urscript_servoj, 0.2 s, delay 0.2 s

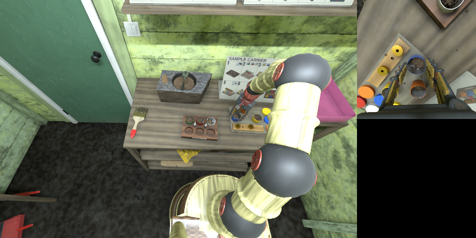R joints 18 25 36 84 1 34 30, 588 -183 851, 0 1 -100, 75 66 1, 53. Torso joints 244. Base. Head 2 60. Camera 46 191 1719, 50 2 -87, 3 -100 0
servoj([0.3220, 0.4389, 0.6342, 1.4619, 0.0138, 0.5986, 0.5151])
rq_move(152)
set_torso([0.244])
set_base([0.000, 0.000, 0.0000])
set_head([0.0305, 1.0400])

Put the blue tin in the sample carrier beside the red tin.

servoj([0.2926, 0.3176, 0.6352, 1.5566, 0.0148, 0.6225, 0.4683])
rq_move(178)
set_base([0.000, 0.000, 0.0002])
